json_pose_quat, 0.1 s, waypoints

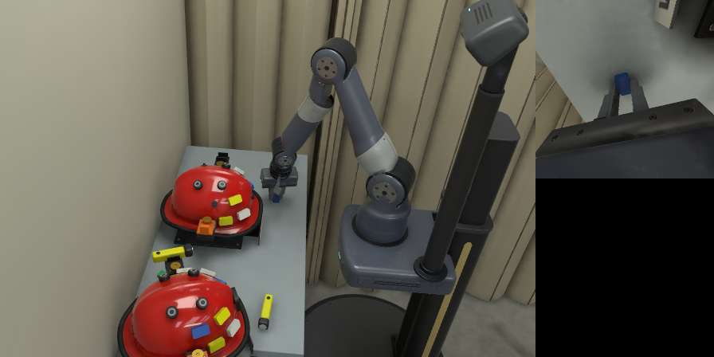R 372 -182 18, 7 -25 -97, 97 24 1, 21. Base. Camera 362 1166 1125, 2 -79 -61, -100 -7 5
{"arm": {"position": [0.372, -0.182, 0.018], "rotation": [0.102, 0.612, 0.781, -0.077], "gripper": 0.021}, "base": [0.000, 0.000, 0.000]}

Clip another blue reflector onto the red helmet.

{"arm": {"position": [0.368, -0.173, 0.046], "rotation": [0.105, 0.614, 0.779, -0.076], "gripper": 0.000}, "base": [0.000, 0.000, 0.001]}
